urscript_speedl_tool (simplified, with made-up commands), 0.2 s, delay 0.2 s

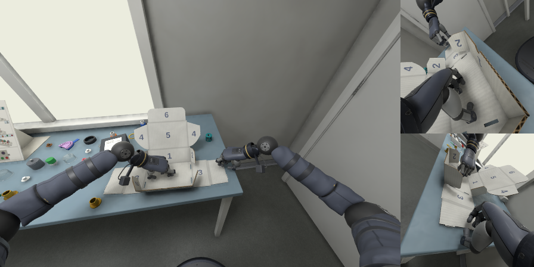R 118 535 381, -17 98 5, -95 -17 27, 7, tips 17 31 106, 18 63 108, 7 43 75, -10 40 66, -21 39 59. L -174 551 339, -3 100 9, -99 -1 -15, 31, tips 16 -14 107, 16 -77 107, 6 -43 74, -10 -40 66, -22 -39 60. Base. Camera 551, 0 65 76, 100 0 0

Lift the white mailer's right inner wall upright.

right: speedl(in_tool([0.007, 0.013, 0.031, 0.00, 0.00, 0.00]), a=5)
right: rq_move(238)
right: set_thumb([0.000, 0.000, 0.000])
right: set_index([0.000, 0.000, 0.000])
right: set_middle([0.000, 0.000, 0.000])
right: set_ring([0.000, 0.000, 0.000])
right: set_little([0.000, 0.000, 0.000])
left: speedl(in_tool([0.000, 0.000, 0.000, 0.00, 0.00, 0.00]), a=5)
left: rq_move(144)
left: set_thumb([0.000, 0.000, 0.000])
left: set_index([0.000, 0.000, 0.000])
left: set_middle([0.000, 0.000, 0.000])
left: set_ring([0.000, 0.000, 0.000])
left: set_little([0.000, 0.000, 0.000])
set_base([0.000, 0.000, 0.00])
